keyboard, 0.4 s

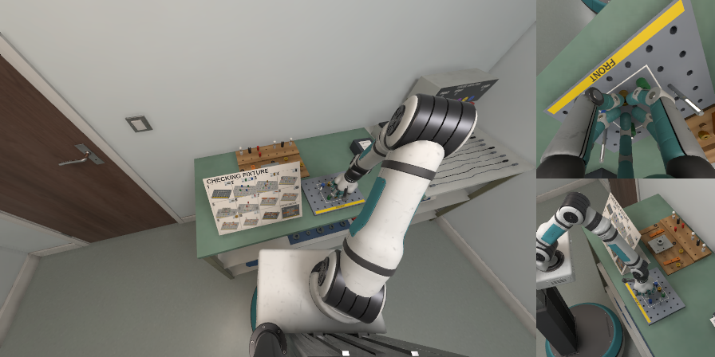R 363 798 487, -5 100 8, -24 -9 97, 19, tips 0 -17 144, 17 -8 145, 10 16 145, -10 13 144, -15 -5 143. Base. Camera 861, 0 81 59, 100 0 0

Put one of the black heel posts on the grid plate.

> a49 r49 w42 i1 q6 z6 thumb 0 -3 2 index 3 1 2 middle 2 1 1 ring -2 4 2 little -4 -1 3
